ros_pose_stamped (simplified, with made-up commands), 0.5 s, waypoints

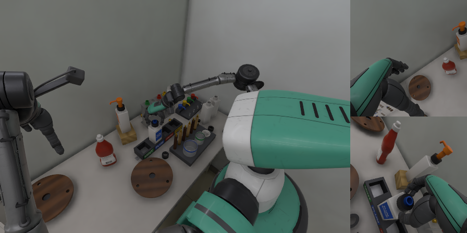R 541 -49 186, 0 -1 -100, 80 60 -1, 47, tips 16 16 124, 24 78 126, 6 78 125, -10 40 66, -21 39 59. L 481 352 472, 0 -1 -100, -100 0 0, 96, tips 15 12 123, 21 -106 124, 4 -106 125, -13 -107 122, -28 -104 102. Base. Camera 97 348 800, 45 -57 -69, -74 -67 7
right_pose: {position: {x: 0.5407, y: -0.0487, z: 0.1864}, orientation: {x: 0.450, y: 0.893, z: -0.004, w: 0.002}}
right_gripper: {position: 0.0468}
right_thumb: {thumb_x: 0.0155, thumb_y: 0.0160, thumb_z: 0.1243}
right_index: {index_x: 0.0241, index_y: 0.0779, index_z: 0.1256}
right_middle: {middle_x: 0.0062, middle_y: 0.0779, middle_z: 0.1254}
right_ring: {ring_x: -0.0097, ring_y: 0.0399, ring_z: 0.0662}
right_little: {little_x: -0.0213, little_y: 0.0393, little_z: 0.0592}
left_pose: {position: {x: 0.4814, y: 0.3518, z: 0.4716}, orientation: {x: 0.707, y: -0.707, z: 0.003, w: 0.004}}
left_gripper: {position: 0.0960}
left_thumb: {thumb_x: 0.0150, thumb_y: 0.0120, thumb_z: 0.1231}
left_index: {index_x: 0.0211, index_y: -0.1057, index_z: 0.1242}
left_middle: {middle_x: 0.0040, middle_y: -0.1062, middle_z: 0.1253}
left_ring: {ring_x: -0.0125, ring_y: -0.1069, ring_z: 0.1215}
left_little: {little_x: -0.0281, little_y: -0.1044, little_z: 0.1022}
base: {forward: 0.0000, left: 0.0000, turn_left: 0.000}

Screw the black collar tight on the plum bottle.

right_pose: {position: {x: 0.5421, y: -0.0477, z: 0.1854}, orientation: {x: 0.030, y: 1.000, z: -0.002, w: -0.001}}
right_gripper: {position: 0.0471}
right_thumb: {thumb_x: 0.0156, thumb_y: 0.0159, thumb_z: 0.1243}
right_index: {index_x: 0.0241, index_y: 0.0782, index_z: 0.1256}
right_middle: {middle_x: 0.0061, middle_y: 0.0781, middle_z: 0.1254}
right_ring: {ring_x: -0.0097, ring_y: 0.0397, ring_z: 0.0661}
right_little: {little_x: -0.0207, little_y: 0.0395, little_z: 0.0594}
left_pose: {position: {x: 0.4815, y: 0.3519, z: 0.4716}, orientation: {x: 0.707, y: -0.707, z: 0.002, w: 0.003}}
base: {forward: 0.0001, left: 0.0001, turn_left: 0.000}
